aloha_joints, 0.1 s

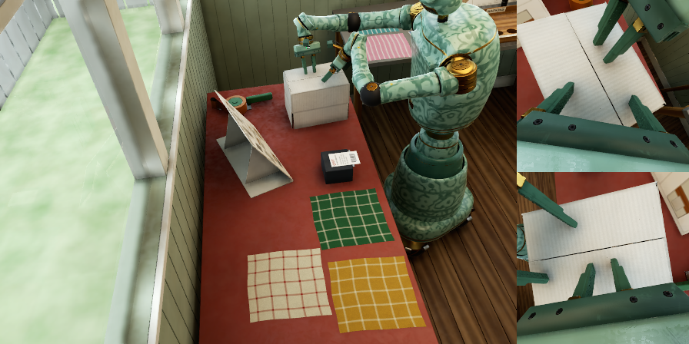R joints 83 29 -55 72 132 -122 -17, 582 -156 214, -7 41 -91, 99 17 0, 30. L joints 89 2 -78 98 82 -104 93, 498 -121 214, 50 -30 -81, -51 -86 0, 100. Torso joints 294. Base. Camera 744 1640 1353, 6 -72 -70, -99 3 -11
[1.548, 0.033, -1.356, 1.708, 1.439, -1.811, 1.622, 0.91, 1.456, 0.514, -0.961, 1.259, 2.305, -2.137, -0.301, 0.27, 0.294, 0.000, 0.000, 0.000]

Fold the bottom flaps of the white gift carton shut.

[1.537, 0.033, -1.356, 1.703, 1.437, -1.798, 1.615, 0.91, 1.459, 0.514, -0.961, 1.256, 2.308, -2.138, -0.302, 0.27, 0.294, 0.000, 0.000, 0.000]
